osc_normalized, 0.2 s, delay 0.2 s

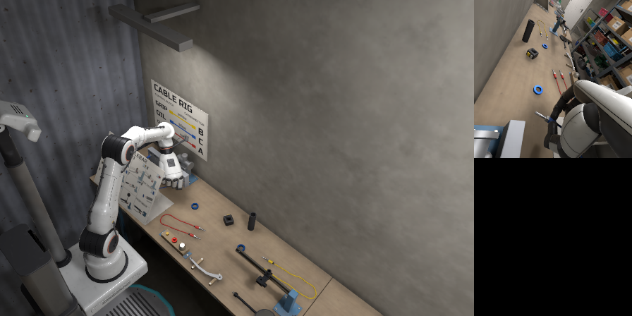R 554 150 76, 1 10 -100, -42 -90 -9, 0, tips 25 53 154, 27 79 156, 9 64 89, -14 61 79, -31 59 72. Base. Camera -222 -851 1439, 58 46 -68, 67 -74 8

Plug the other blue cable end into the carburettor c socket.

[0.009, 0.050, -0.057, 0.018, -0.030, 0.180, 1.00, 0.000, 0.000, 0.000, 0.000, 0.000, 0.000, 0.000, 0.000, 0.000, 0.000, 0.000, 0.000, 0.000, 0.000, 0.000, 0.000, 0.000, 0.000]
